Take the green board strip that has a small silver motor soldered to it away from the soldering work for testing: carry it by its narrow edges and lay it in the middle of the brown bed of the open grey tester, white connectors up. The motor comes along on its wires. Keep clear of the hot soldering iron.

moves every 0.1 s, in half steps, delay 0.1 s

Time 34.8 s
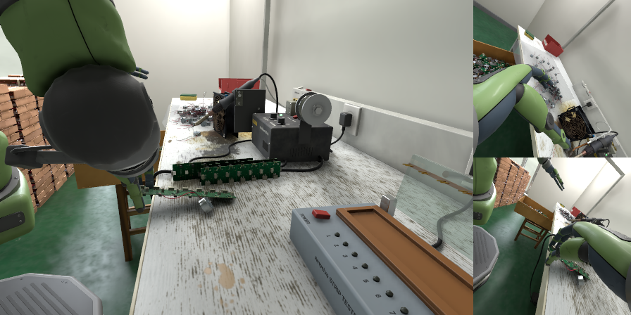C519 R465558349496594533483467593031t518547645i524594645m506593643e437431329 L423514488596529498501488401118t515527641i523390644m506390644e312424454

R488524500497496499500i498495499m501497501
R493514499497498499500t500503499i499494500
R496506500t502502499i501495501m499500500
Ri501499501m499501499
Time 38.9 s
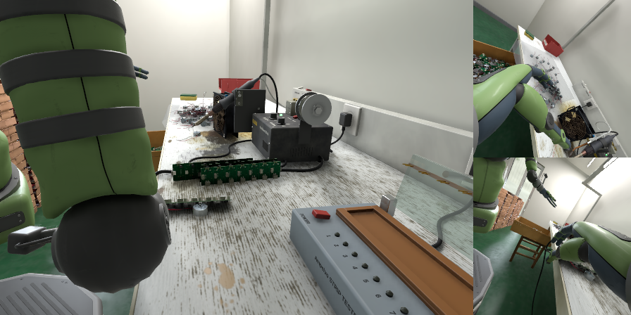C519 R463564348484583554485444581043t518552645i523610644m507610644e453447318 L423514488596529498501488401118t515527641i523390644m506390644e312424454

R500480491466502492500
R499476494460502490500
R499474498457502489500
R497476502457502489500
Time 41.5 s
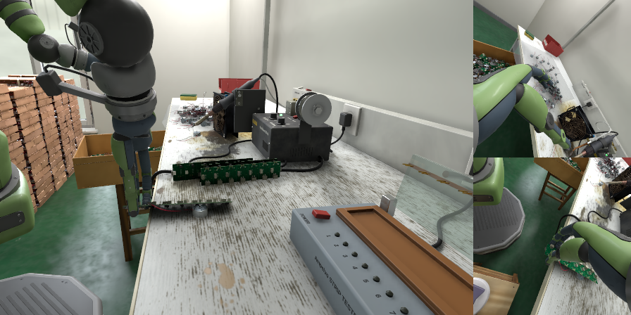C519 R464557347505596472486529595034t517548645i524598646m506597645e412420340 L423514488596529498501488401118t515527641i523390644m506390644e312424454

Rt501510498i499489500m500487499
Rt500511497i499489499m500487498
hold
hold
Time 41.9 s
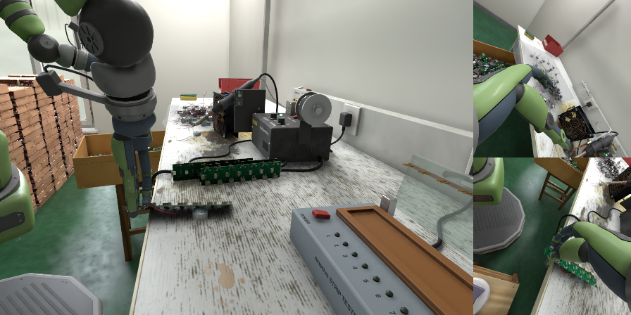C519 R464557347505596472486529595033t517544646i523593646m506591644e412420340 L423514488596529498501488401118t515527641i523390644m506390644e312424454

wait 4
R498500497
hold
hold
hold
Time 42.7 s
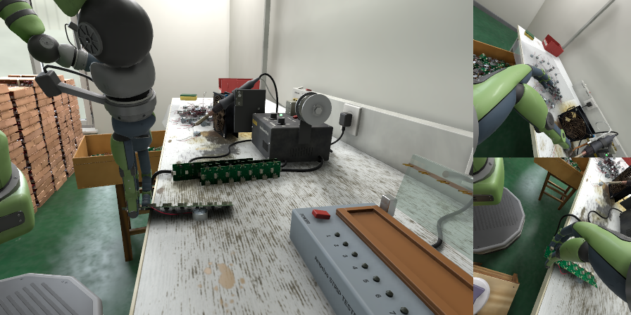C519 R464557347506596472486529595033t516542645i523591645m506590644e412420340 L423514488596529498501488401118t515527641i523390644m506390644e312424454

R496498505503498501500
R494498510507498501500
R491500517513496502500
R487502518519494501500
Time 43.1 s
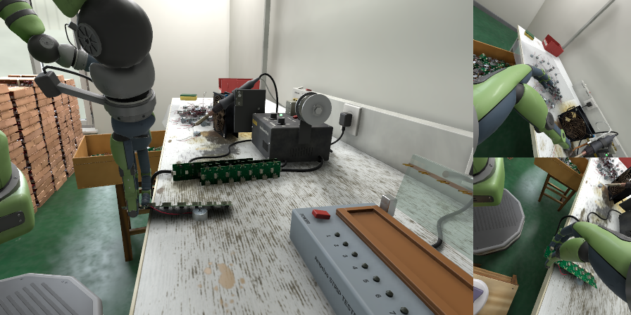C519 R463557348506596474485527595033t516542645i523591645m506590644e412420340 L423514488596529498501488401118t515527641i523390644m506390644e312424454

R485506515527494503500
R487508510534494504500
R490512503540494505500
R492514502542496506500
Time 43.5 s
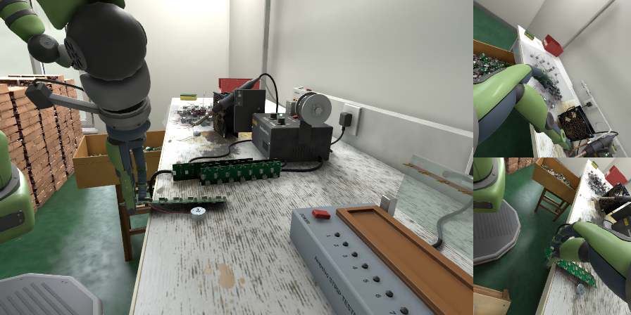C519 R461558351504599490481510598033t516542645i523591645m506590644e415421338 L423514488596529498501488401118t515527641i523390644m506390644e312424454

R493516499542496506500
R494516497542498506500
R495514496535498506500
R497510495527500503500
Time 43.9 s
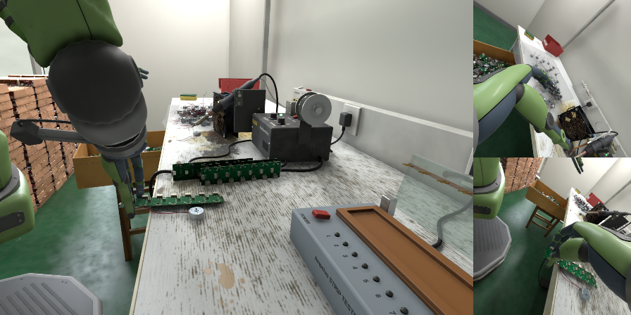C519 R460561353500599516479485597033t516542645i523591645m506590644e426426333 L423514488596529498501488401118t515527641i523390644m506390644e312424454

hold
hold
hold
hold
hold
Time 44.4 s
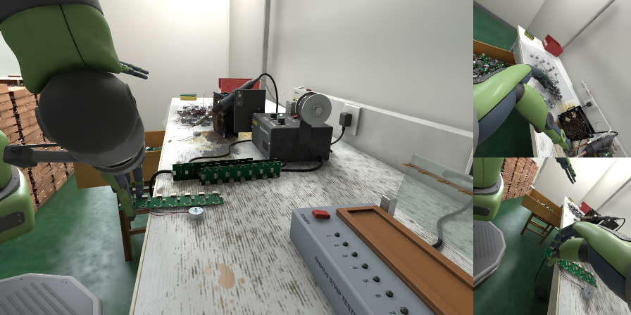C519 R460562353499597524480476595033t516542645i523591645m506590644e433429331 L423514488596529498501488401118t515527641i523390644m506390644e312424454

Rt502510499i500509500m500509500
Rt503514499i499514499m500513501
Ri498514498m499513500
Rt501508499i498514497m499514499
Rt500504499i499510498m499514499
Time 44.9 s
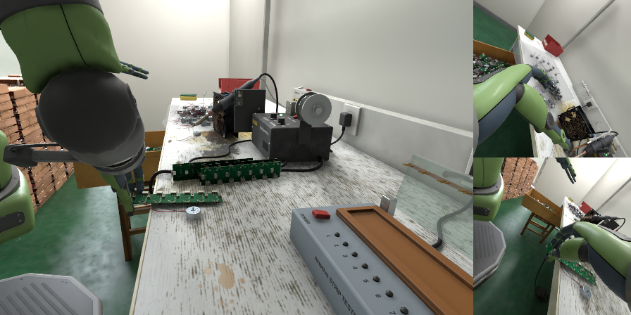C519 R460562353499597524480476595035t519555644i522607644m505604644e433429331 L423514488596529498501488401118t515527641i523390644m506390644e312424454

Ri501503500m500508499
Ri502499502m501500500
Ri502497502m501496501
Ri501498501m501497501
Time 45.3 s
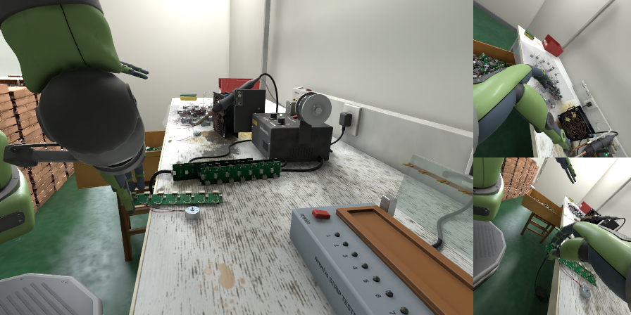C519 R460562353499597524480476595040t519557644i523613644m505613643e433429331 L423514488596529498501488401118t515527641i523390644m506390644e312424454

Ri500498500m501498500
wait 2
R499498498500504504500
R501496497499508507500
R502498499499514510500
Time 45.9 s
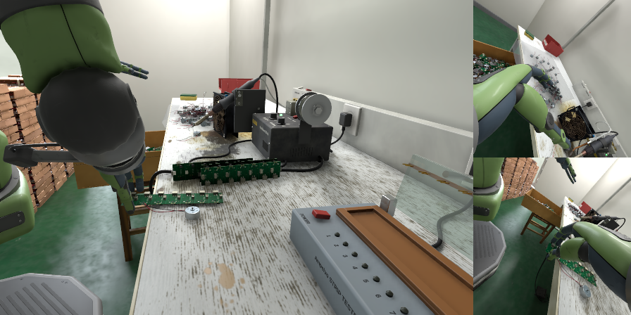C519 R460562353499597524480476595038t519557644i523610644m506610644e433429331 L423514488596529498501488401118t515527641i523390644m506390644e312424454

R503500501499516510500
R502506503499514510500
R500508504499510507500
R500508504
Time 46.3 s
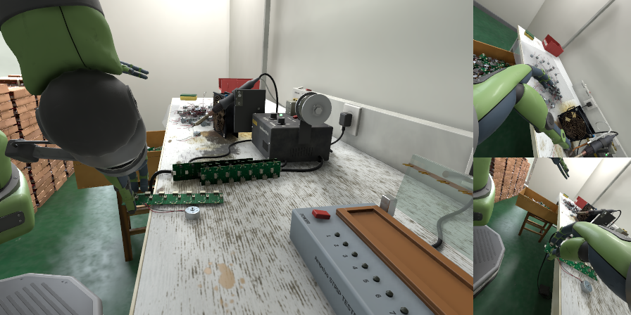C519 R461562353495597524490476597038t519557644i523610644m506610644e434429331 L423514488596529498501488401118t515527641i523390644m506390644e312424454

R497506504
hold
hold
hold
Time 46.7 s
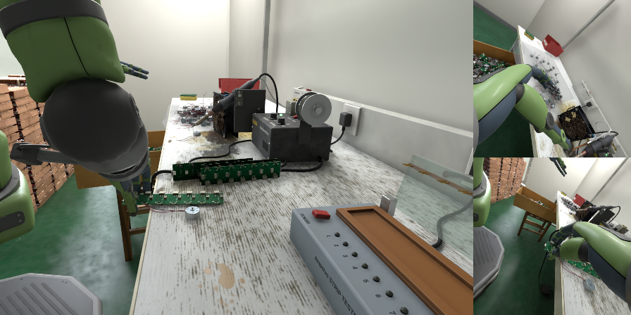C519 R461564353494597524492476597038t519557644i523610644m506610644e435430330 L423514488596529498501488401118t515527641i523390644m506390644e312424454

R497500499500506500500
R496500500500512500500
hold
hold
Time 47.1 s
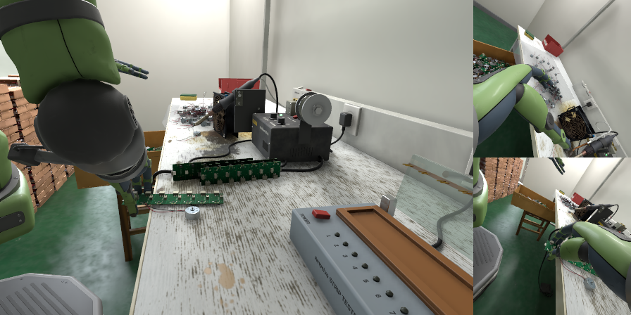C519 R461564353494597524496476597038t519557644i523610644m506610644e435430330 L423514488596529498501488401118t515527641i523390644m506390644e312424454

hold
Ri500496500m500491500
Ri501488502m500486501
Ri501488502m500486500
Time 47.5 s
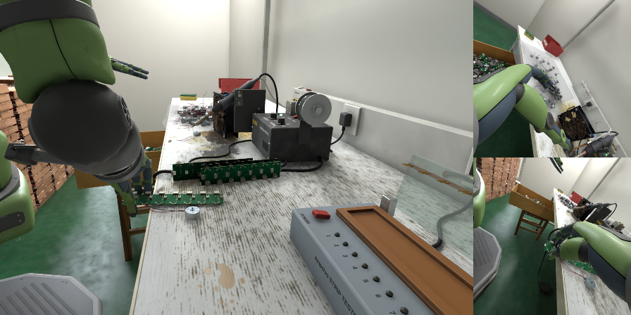C519 R460564354495597524497476597034t519557644i523607644m506606644e435430330 L423514488596529498501488401118t515527641i523390644m506390644e312424454

Ri501487502m500487500
Ri500487501m500487499
Ri500486501m500487499
Rm500487499
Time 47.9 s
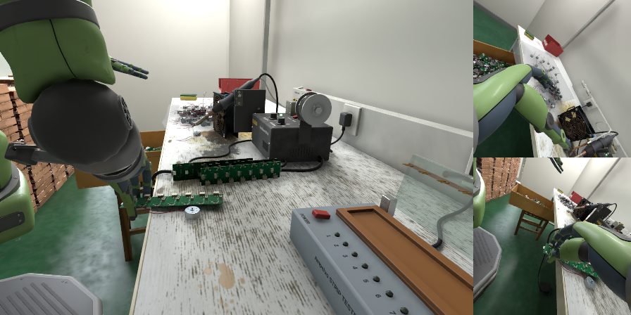C519 R460564354495597524497476597032t518550645i524597646m506597644e435430330 L423514488596529498501488401118t515527641i523390644m506390644e312424454

Rt500510498i500490500m500487499
Ri500492500m500487499
hold
hold
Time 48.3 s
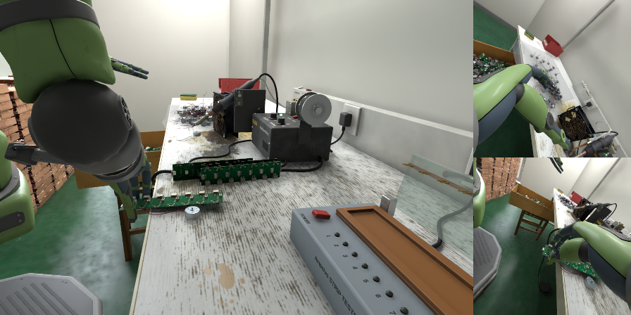C519 R460564354495597524497476597032t517546646i524594646m506593644e435430330 L423514488596529498501488401118t515527641i523390644m506390644e312424454

R500494500
R502486499499502498500
R508476498501504497500
R514464497502506499500
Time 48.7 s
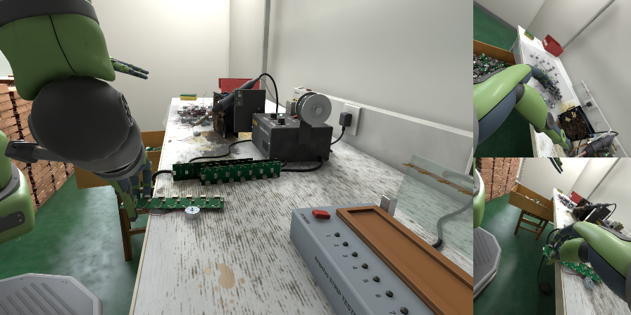C519 R461563353495597524497476597032t517546646i524594646m506593645e434430330 L423514488596529498501488401118t515527641i523390644m506390644e312424454

R522454495500508500500
R528446493500510500500
R533440493500512500500
R536436491500516500500
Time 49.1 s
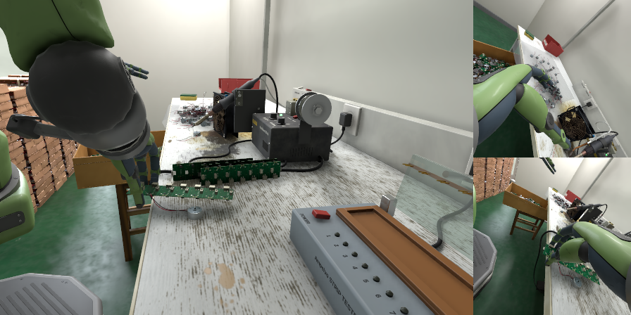C519 R465555353497597524502476597032t517546646i524593646m506593645e428427332 L423514488596529498501488401118t515527641i523390644m506390644e312424454

R537432489500520500500
R537428484500524500500
R538422481502528499500
R538418479502534499500e441482526
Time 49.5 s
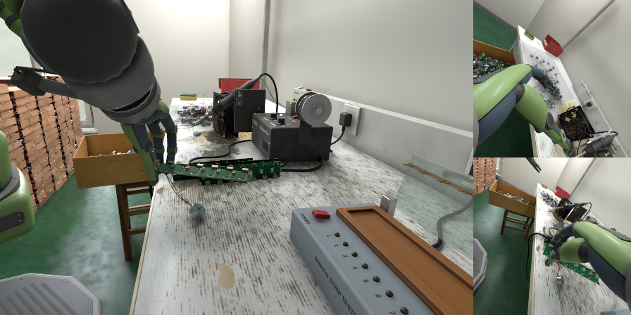C519 R472544351499597524514476596032t517546646i524593646m506593645e420423335 L423514488596529498501488401118t515527641i523390644m506390644e312424454

R537414477502536499500
R537416475500538500500
R530428479499532498500
R522446486499526498500
